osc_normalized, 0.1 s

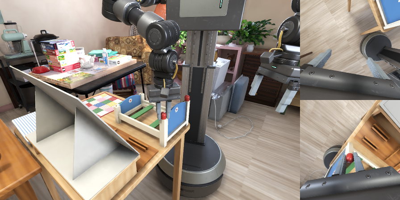R 534 -85 150, 0 0 -100, 50 -87 0, 23. L 473 244 231, 8 -15 -99, -89 -45 0, 110. Base. Camera 1055 44 491, -84 -29 -46, -31 95 -3

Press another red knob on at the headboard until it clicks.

[0.000, 0.000, 0.000, 0.000, 0.000, 0.000, 0.28, 0.000, 0.000, 0.000, 0.000, 0.000, 0.000, -1.00, 0.000, 0.000, 0.000]
